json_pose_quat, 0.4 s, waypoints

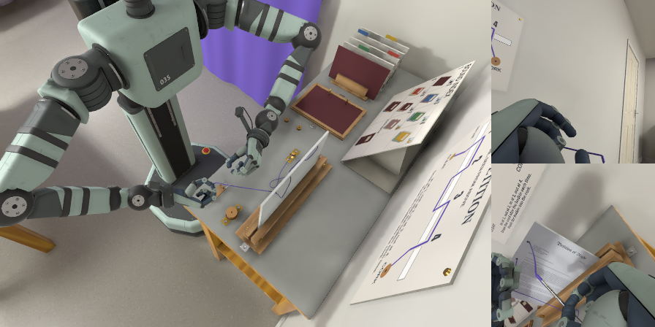R 385 -129 915, 14 98 12, 90 -7 -44, 0, tips 15 33 90, 16 41 91, 6 38 53, -9 37 47. L 415 -95 978, -22 -93 -28, -81 34 -48, 10, tips 15 -23 91, 15 -55 92, 5 -37 62, -9 -34 56. Base. Camera 678 -334 1620, -33 38 -86, 75 66 0
{"right": {"position": [0.385, -0.129, 0.915], "rotation": [0.606, -0.585, -0.312, -0.439], "gripper": 0.000, "thumb": [0.015, 0.033, 0.090], "index": [0.016, 0.041, 0.091], "middle": [0.006, 0.038, 0.053], "ring": [-0.009, 0.037, 0.047]}, "left": {"position": [0.415, -0.095, 0.978], "rotation": [0.359, 0.316, -0.735, 0.481], "gripper": 0.010, "thumb": [0.015, -0.023, 0.091], "index": [0.015, -0.055, 0.092], "middle": [0.005, -0.037, 0.062], "ring": [-0.009, -0.034, 0.056]}, "base": [0.000, 0.000, 0.000]}

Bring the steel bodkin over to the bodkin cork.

{"right": {"position": [0.339, -0.157, 0.902], "rotation": [0.498, -0.503, -0.417, -0.571], "thumb": [0.016, 0.045, 0.083], "index": [0.018, 0.030, 0.083]}, "left": {"position": [0.357, -0.127, 0.951], "rotation": [0.473, 0.441, -0.549, 0.529], "middle": [0.005, -0.036, 0.062]}}
